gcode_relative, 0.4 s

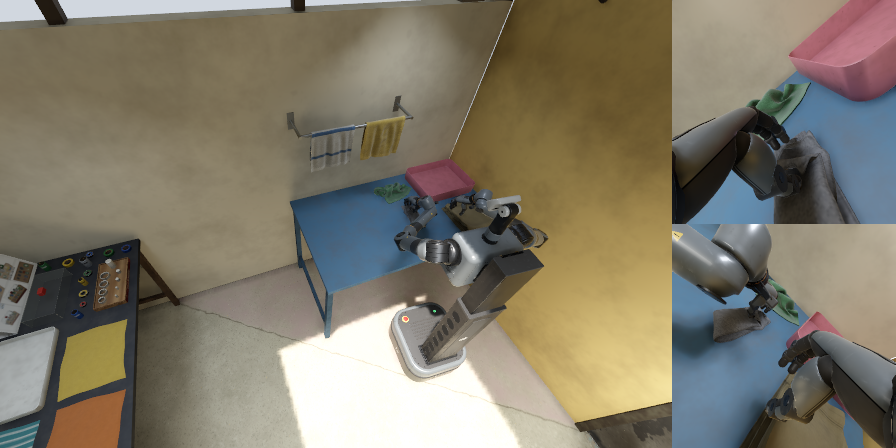R 484 -224 155, 0 -1 -100, 95 32 -1, 50, tips 17 13 123, 27 80 125, 6 80 125, -16 80 121. L 668 -28 46, 13 0 -99, -99 -7 -13, 50, tips 17 -14 123, 27 -80 124, 6 -80 125, -16 -80 121. Base. Camera -526 925 1469, 62 -21 -75, -28 -96 5

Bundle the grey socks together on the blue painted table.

T1 G91 G1 X0.0 Y0.0 Z0.0 A0.0 B0.0 C0.0 S50.4
T2 G91 G1 X-1.7 Y-0.7 Z0.9 A0.2 B-5.6 C0.0 S50.4
